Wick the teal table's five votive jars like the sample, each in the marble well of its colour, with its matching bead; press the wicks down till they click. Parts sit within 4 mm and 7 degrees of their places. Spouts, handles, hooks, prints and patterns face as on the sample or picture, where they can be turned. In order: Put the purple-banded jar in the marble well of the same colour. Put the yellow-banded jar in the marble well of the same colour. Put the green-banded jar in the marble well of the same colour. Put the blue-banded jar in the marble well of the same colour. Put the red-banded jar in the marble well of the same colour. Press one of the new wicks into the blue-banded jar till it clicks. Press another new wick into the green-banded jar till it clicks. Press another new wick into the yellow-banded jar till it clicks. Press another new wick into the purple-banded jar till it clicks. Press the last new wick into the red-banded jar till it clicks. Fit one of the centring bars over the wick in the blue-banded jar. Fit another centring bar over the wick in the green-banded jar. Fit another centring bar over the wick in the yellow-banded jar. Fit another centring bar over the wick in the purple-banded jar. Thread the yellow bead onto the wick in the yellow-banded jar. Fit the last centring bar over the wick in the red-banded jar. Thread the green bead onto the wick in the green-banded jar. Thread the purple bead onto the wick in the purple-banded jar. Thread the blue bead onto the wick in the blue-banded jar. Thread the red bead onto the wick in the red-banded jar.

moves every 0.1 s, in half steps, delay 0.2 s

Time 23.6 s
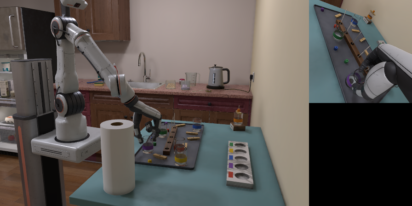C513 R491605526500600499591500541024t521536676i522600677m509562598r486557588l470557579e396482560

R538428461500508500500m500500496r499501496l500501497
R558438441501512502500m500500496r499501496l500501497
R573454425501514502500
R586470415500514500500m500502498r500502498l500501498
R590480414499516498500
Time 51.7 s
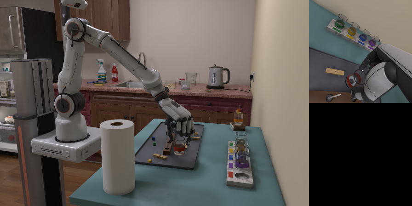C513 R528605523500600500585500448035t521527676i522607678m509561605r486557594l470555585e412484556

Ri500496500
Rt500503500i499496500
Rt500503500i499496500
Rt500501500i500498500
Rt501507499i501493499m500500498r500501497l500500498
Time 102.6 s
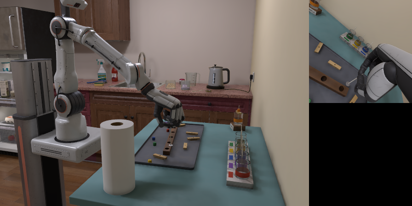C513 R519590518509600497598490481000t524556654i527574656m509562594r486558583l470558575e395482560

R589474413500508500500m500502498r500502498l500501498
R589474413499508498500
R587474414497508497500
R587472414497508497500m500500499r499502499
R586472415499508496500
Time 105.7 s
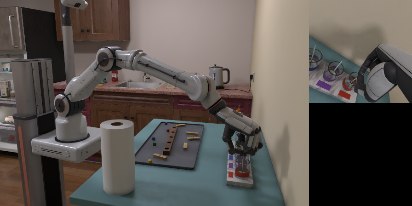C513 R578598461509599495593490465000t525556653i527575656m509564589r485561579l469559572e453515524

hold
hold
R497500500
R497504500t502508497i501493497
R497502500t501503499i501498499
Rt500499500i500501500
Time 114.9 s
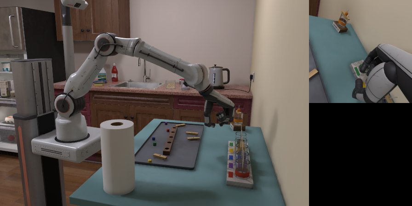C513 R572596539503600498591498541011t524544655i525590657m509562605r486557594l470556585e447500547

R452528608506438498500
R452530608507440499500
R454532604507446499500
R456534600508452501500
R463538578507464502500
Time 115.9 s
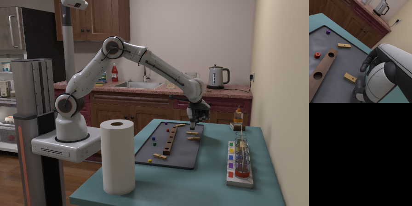C513 R553612584504600507533492594011t524544655i525590657m509562605r486557594l470556585e453504555

R497500500
hold
hold
R496500498
hold
hold
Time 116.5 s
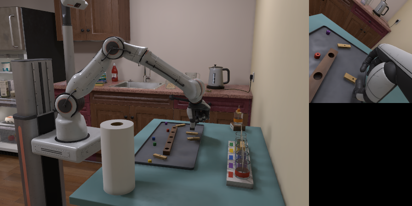C513 R553613584504600507533492594011t524544655i525590657m509562605r486557594l470556585e453504555

hold
R493514501
R490530503500498500500
R491538502
R494532500t500503500i500497500
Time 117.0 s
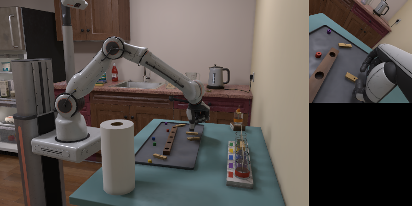C513 R552616584503600507533492594011t524544655i525590657m509562605r486557594l470556585e454505555

R496518498t500505500i500495500
hold
Rt500503500i501495500
Rt500502500i501495500
Rt500502500i501494500
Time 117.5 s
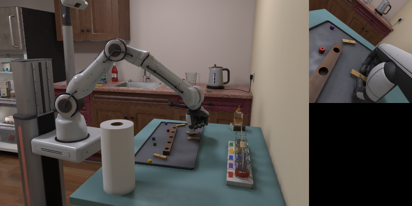C513 R552621584503600508532492594004t525548655i525586657m509562605r486557594l470556585e456506555

Rt500503500i500494500
Rt500500499i500498499r500500499
Rt500503497i500497497m500500496r500500496l500500497
Rl501500496
R499496498t501505498i501496498m500500495r500500496l501501496
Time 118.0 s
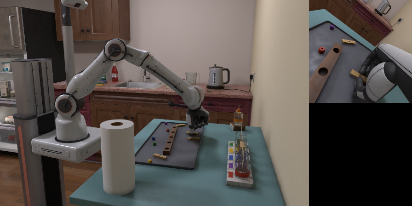C513 R552621584503600508532492594001t524549655i526581657m509562605r486557593l470556585e456506555

R504476492500510500500m500500495r500500496l501501496
R516454482499520498500r500500496
R535438460499538498500m500500496r500501496l500501497
R553438442500552500500m500500496r500501496l500501497
R563442432502560499500
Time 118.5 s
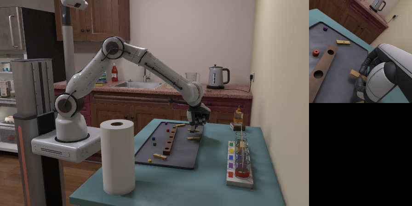C513 R555615581504600507542492590001t525549654i526581657m509562597r486557586l470557578e453504555

R566450429500564497500m500500496r499501496l500501497
R561456433499564498500
R560456434497564497500m500501497r499501498l500501497
R555460441497560497500m500502498r500502498l500501498
R547466447497552497500
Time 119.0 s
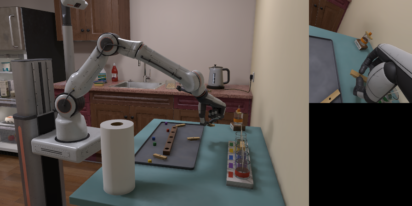C513 R574600562507600504588492547001t525549654i526581657m509562591r486559581l469559573e448500553

R547466450496548498500
R545468451496546498500
R547466453496546498500
R550468450497546497500
R556464442497548497500
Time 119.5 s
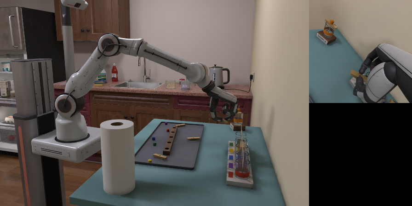C513 R586592549508600501599492508002t525549654i526581657m509564590r486560579l469559572e449501554

R556470440497546500500
R549484446496538498500
R533504462496524498500
R515508480496512498500
hold
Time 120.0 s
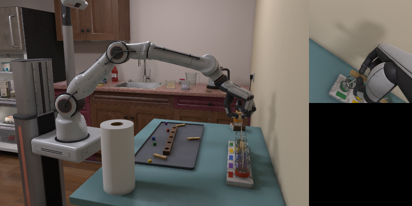C513 R600586536509600498595491471002t525549654i526581657m509564590r486560579l469559572e458509554

hold
hold
R497514500
R497528500
R496532498
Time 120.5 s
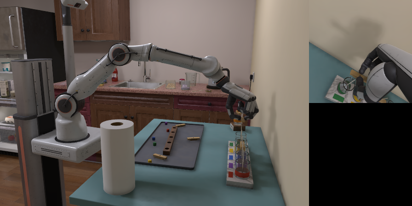C513 R601587534509600496594490468002t525549654i526581657m509564590r486560579l469559572e460511554

R496528498
R496532498
R497540500
R499540498
R497534500t500504499i500497499r500501500
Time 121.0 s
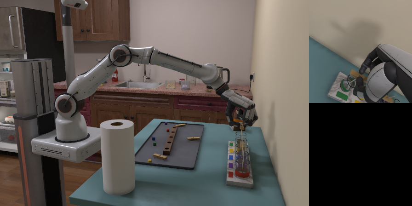C513 R601598534509600496594491468002t525549654i526581657m509564590r486560579l469559572e462513553

R496518498t500501500i500499500
Rt500499500i500501500r500499500
R499494498t500498500i500501500r500499500
Rt500497500i500502500
R497496500t500497500i500503500
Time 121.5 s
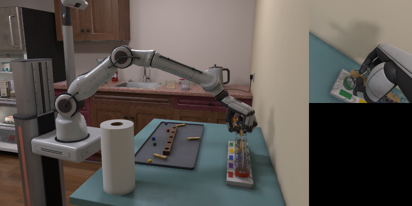C513 R601603534509600496594490468003t524549655i526582657m509564590r486560580l469559572e463514553

R497490500t500495500i499507500m500499505r500499502l500499502
R497470500t500497500m500498510r500498509l501497508
R496448501m500498511l501498505
R489434509500502500500m500500508r499499504l501497505
R480438522500506500500m500499504r499500503l501498504
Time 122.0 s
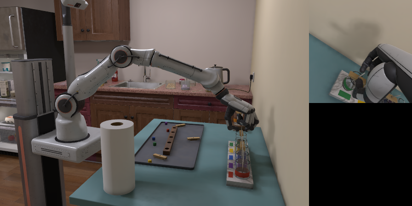C513 R601599534509600496594490468011t524544655i525589657m509562597r486558586l469557577e462514553

R458462553500512500500m500500503r500500503
R436490582500520503500m500500503r500500503
R423514598500526503500r500500503l500500502
R420524601498528501500r500500503
R420530601498530501500l500501502
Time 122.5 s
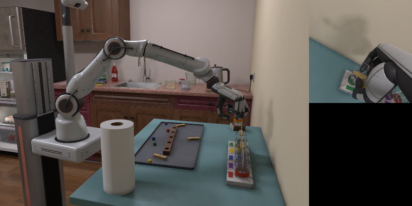C513 R591589548509600496590490457011t524543655i525590657m509562605r486557591l470555582e454504559

R420530604500532503500
R421530602500532503500
R420532604500534503500
R420532601500532503500
R417534603501532504500
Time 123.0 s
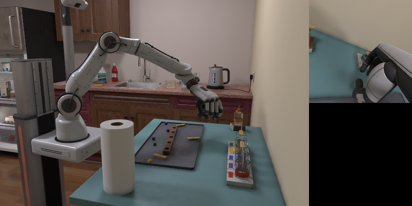C513 R570597576508599494574490433011t524543655i525590657m509562605r486557594l470556584e444498572

R419532602501532504500
R420532604501532504500
R420532604501528504500
R425532597500524503500
R436532580500520503500
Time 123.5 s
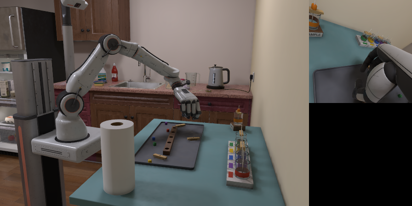C513 R549606603506600492551490415011t524543655i525590657m509562605r486557594l470556584e442500586

R454528557501512504500
R475516529503506503500
hold
hold
hold
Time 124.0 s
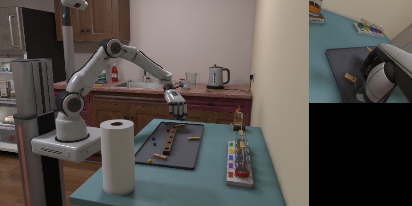C513 R537612619504600491539490409011t524543655i525590657m509562605r486557594l470556584e442505597

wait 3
R499498498
hold
hold
R504516502
R508532504500502500500
R506538500
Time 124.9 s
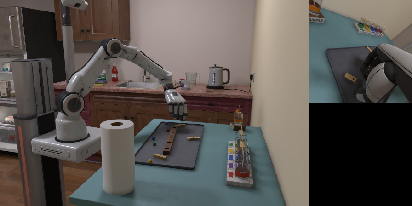C513 R537612619504600492540491409011t524543655i525590657m509562605r486557594l470556584e442505597

R502532499t500503500i500496500
R499520498t500505500i500494500
hold
Rt500503500i501494499
Rt500502500i501494499
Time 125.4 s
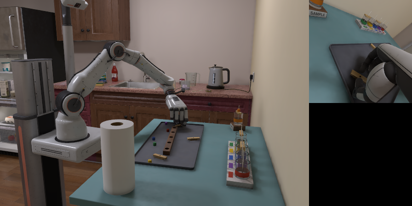C513 R538621619503600492539491408007t524546655i525587657m509562605r486557594l470556584e446509599

Rt500502500i501494500
Rt500499499i500499499
Rt500502498i500498498m500500498r500500498l501500498
R499496496t501504498i501497498m500499495r500500496l501501496
R504482483500496500500r500500496
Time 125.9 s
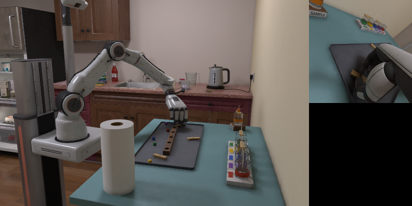C513 R538620619503600492539491408002t524548655i526581657m509562605r486557594l470556584e446509599

R516466466500492500500t501505499i501496499m500500495r500500496l501501496
R534458435500488500500m500500495r500500496l501501497
R548460408500482500500i500495498m500500496r500500496l500501497
R556464393500478500500m500500496r500501496l500501497
R558464389502474499500m500500496r500501496l500501497
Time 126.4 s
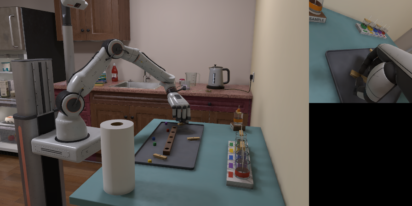C513 R544614609504600492546491411000t524549655i526581657m509561597r486557587l470557578e444503591

R560464387500472497500m500500496r500501496l500501497
R558462389500472497500m500501496r499501496l500501497
R558462389499472498500
R558462389499472498500m500502498r499502498
R560462385499470496500
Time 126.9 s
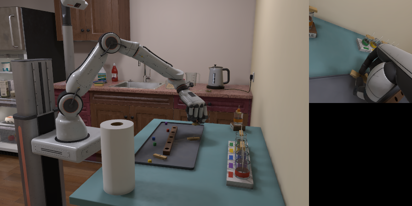C513 R559606582505600494564492424001t524549655i526581657m509561591r486559581l469559574e443498578

R558462386499470496500
R558462389500470497500
R559462390500472497500
R561462386499474496500
R560462385500474494500
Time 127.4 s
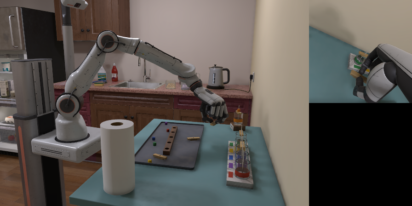C513 R577595550506600495584492447002t524549655i526581657m509563589r485560580l469559573e446498561

R558462386502476496500
R555466394500480497500
R542480423499486496500
R527494448499492496500
R514500473500496497500
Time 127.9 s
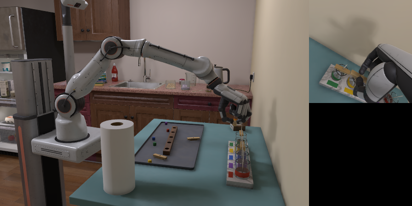C513 R591587523507600496593492464002t524549655i526581657m509563589r485560580l469559573e454505550

hold
hold
hold
hold
hold
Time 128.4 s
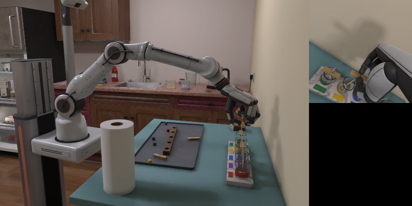C513 R595587516508600496594491468002t524549655i526581657m509563589r485560580l469559573e457509547

R497512500
R497526500
R497534500500498500500
R497530500
R497532500
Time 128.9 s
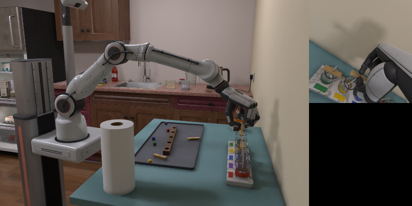C513 R596591516509600496594491468002t524549655i526581657m509563589r485560580l469559573e458510546

R497538500
R497542500
R497534500i501496498r500501499
R497520500t500501499i500499499
Rt500499500i500501500r500499500
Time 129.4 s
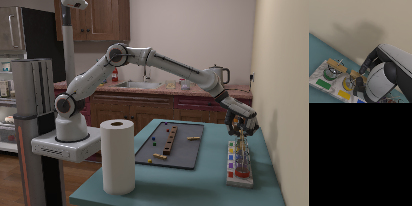C513 R596601516508600496595491469002t524549655i526581657m509563589r485560580l469559573e459512546

R497494500t500498500r500499500
Rt500498500i500502500
R497494500t500497500i499503500
R499492498t500494500i499508500m500499507r500500505l500500504
R499472498t500497500m500498510r500499505l500499505
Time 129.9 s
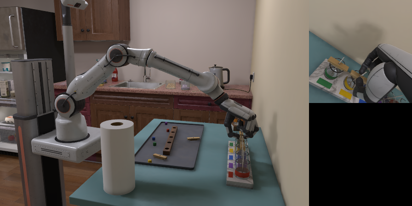C513 R595603516509600496595491469005t524547655i526582657m509563589r486559580l469559573e460512546

R496454501m500498510r500498510l502496506
R491438505500504500500m500500508l501497506
R485440513500508500500m500501506r500499506l500500504
R466462531500520500500m500500503r500500503l500500502
R447492549500530500500m499500502r500500502l501500502
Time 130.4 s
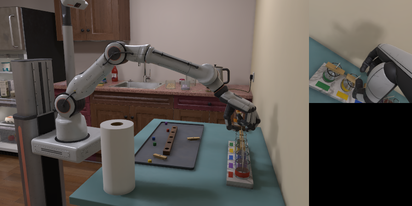C513 R595592517509600496594490467011t524543655i525590657m509561603r486557591l470556581e458510547

R439512561500536500500r500500502
R438522560500540503500l501500502
R438530560500542503500
R435534565498550501500
R425538573498558504500
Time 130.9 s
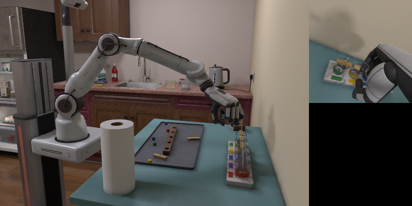C513 R581593531508600495580491441011t524543655i525590657m508561605r486557594l470556584e448500556

R422542578498560504500
R419546581498562504500
R416546581500560503500
R419544578501554504500
R432540565501542504500
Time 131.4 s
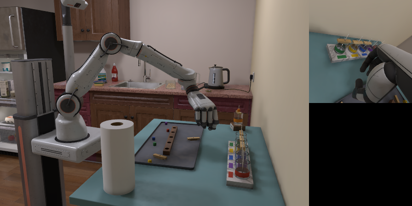C513 R561604550505600492538490408011t524543655i525590657m508561605r486557594l470556584e447499568

R449538548500528506500
R469524526501516504500
hold
R496500501
hold
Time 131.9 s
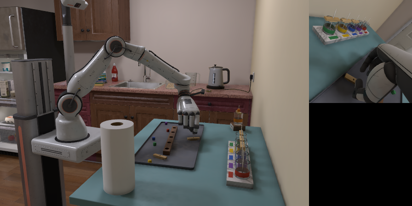C513 R548612563502600491510491401011t524543655i525590657m508561605r486557594l470556584e450503577

hold
hold
R503516500
R507532502500502500500
R506538500
R500532500t500503500i500497500
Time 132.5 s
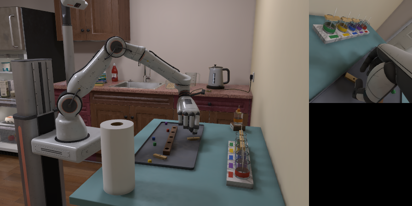C513 R548614564501600491511491401011t524543655i525590657m508561605r486557594l470556584e451504577

R497518500t500505500i500494500
hold
Rt500503500i501494499
Rt500502500i501494499
Rt500502500i501494500
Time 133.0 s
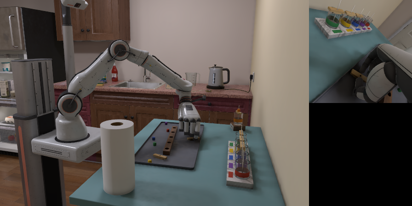C513 R549621564501600491510491401005t524548655i525586657m508561605r486557594l470556584e454507578

Rt500499500i500499500
Rt500501498i500498498m500501499r500500498l500500499
Rt501503498i501497497m501500495r500500496l500500496
Rr500500496l501500496
R499496496t500504499i500496499m500500495r500500496l501501496
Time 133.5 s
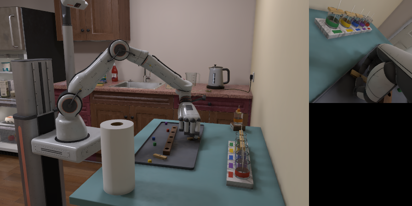C513 R549621564501600491510491401002t524548655i526582657m508562605r486557594l470556584e454507578

R503482485500496500500t500504499m500500495r500500496l501501496
R510466471500490500500r500500496
R521458444500480500500t501505498i501496498m500500496r500501496l500501497
R530458415500470500500i501495498m500500496r500501496l500501497
R537458398500464500500m500500496r499501496l500501497
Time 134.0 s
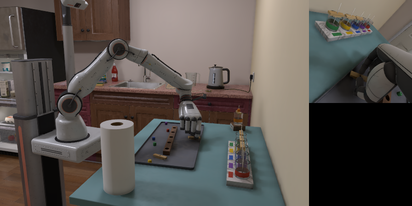C513 R551617561501600491513491401001t523549654i526581657m509562596r486557587l470557578e453505576

R539458397502460499500m500501496r499501496l500501497
R540456396500456497500
R539456394500456497500m500502498r500502498l500501498
R538458395500456497500
R539458397499454496500
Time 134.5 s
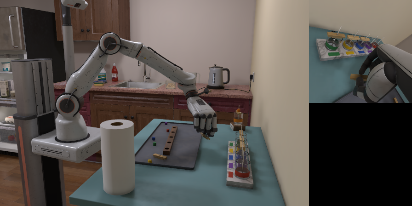C513 R561606535503600493546492412001t524549654i526581657m509563590r486558581l469559573e447499563

R534460404499458496500r499502499
R532464411499462496500
R530468417499466496500
R529468423499470496500
R529468423500472497500
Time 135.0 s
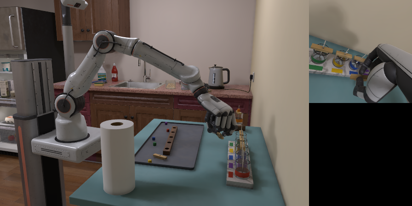C513 R572597509506600494577492437002t524549654i526581657m509564589r485561579l469559572e444498550

R529470423500472497500
R530470420500472497500
R529472426500476497500
R522484439500482497500
R515496462500490497500
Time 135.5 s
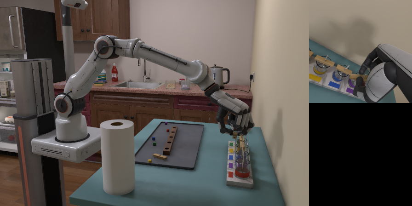C513 R581588486507600495592491462002t524549654i526581657m509564589r485561579l469559572e451507536

R506500482
hold
R498498501502500499500
hold
hold
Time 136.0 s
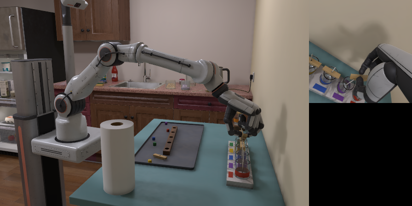C513 R584587479508600496594491468002t524549654i526581657m509564589r485561579l469559572e453510532

R498514501499504498500
R498528501499508498500
R497532503
R498528501
R498536501
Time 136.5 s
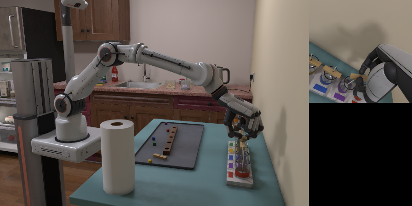C513 R584590479509600496593490465002t524549654i526581657m509564589r485561579l469559572e454511533

R498540501
R497540500500500500500
R497536500t501503499i501496498
R497520500t500501500i500499500
Rt500499500i500501500
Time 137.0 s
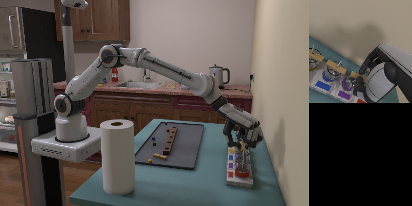C513 R584600479508600496593491465002t524549654i526581657m509564589r485561579l469559572e455513532

R496502498i500502500
R496500498t500498500i500503500
Rt500497500
R498490501t500493501i499507500m500499502r500499502l500499502
R498472501t500495500i499507500m500499508
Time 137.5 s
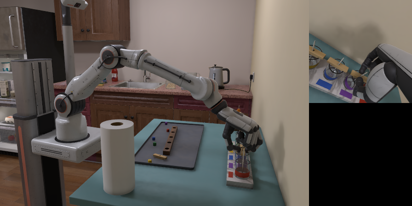C513 R584603479508600496593491465004t525548654i526583657m509564589r485561579l469559572e456513532

R497452500t500498500i499505500m500497510r500497508l500499506
R490438501500502500500m500499510r500498506l501497509
R480438504500506500500t500501500m499500507
R449456511500516500500i500499500m499501505r500500503l501500504
R418484517499524498500r500500503l501500503
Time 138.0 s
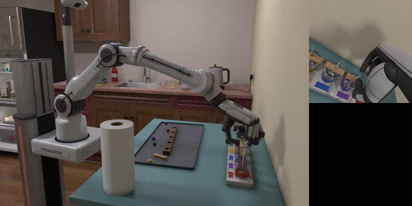C513 R583593479509600496593490464012t525543654i525590657m509561601r486558587l469556580e452509533

R405506517499528498500i500499500m500500502r500500503
R408516517499528498500r500500503
R410522518498530501500r500500503
R413522518498530501500
R419520516498530501500r500499502
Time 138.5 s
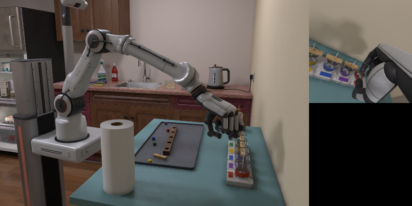C513 R564590483511599493583487446011t525543654i525590657m509561605r486558591l469556584e438496541

R415524517498532501500
R408526517498536501500
R397528521498540501500
R390530522497542503500
R387532521497544503500
